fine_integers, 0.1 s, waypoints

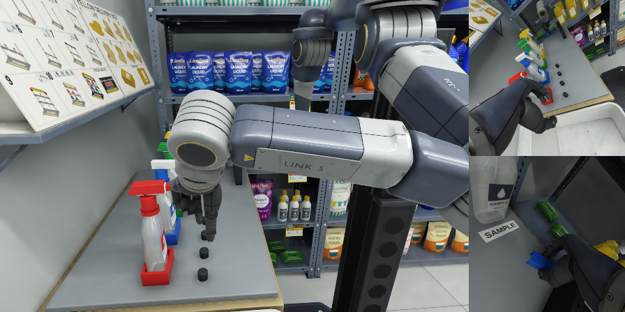R 424 -487 101, 1 -2 -100, 34 -94 2, 21, tips 15 28 124, 23 64 126, 6 64 125, -10 41 58, -21 40 53. L 416 294 283, 0 0 -100, -24 97 0, 38, tips 15 -20 124, 23 -73 125, 6 -73 125, -10 -41 66, -21 -39 60. Base. Camera 384 679 563, -5 -93 -36, -100 5 -1
42385,-48664,10055,30779,5421,55,2115,1524,2789,12395,2337,6374,12551,648,6434,12518,-970,4083,5846,-2126,4024,5281,41578,29353,28259,3857,-31133,1,3800,1529,-1998,12409,2338,-7276,12500,599,-7319,12537,-993,-4057,6634,-2116,-3943,5978,0,0,0

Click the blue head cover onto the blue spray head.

43444,-45348,18541,28974,10958,281,654,1620,3792,12152,2270,5840,12384,614,5988,12382,-1018,4245,5590,-2086,4014,5284,41599,29350,28235,3859,-31134,9,3788,1558,-2057,12427,2342,-7281,12498,596,-7332,12539,-996,-4062,6650,-2086,-3946,5979,-3,1,-1
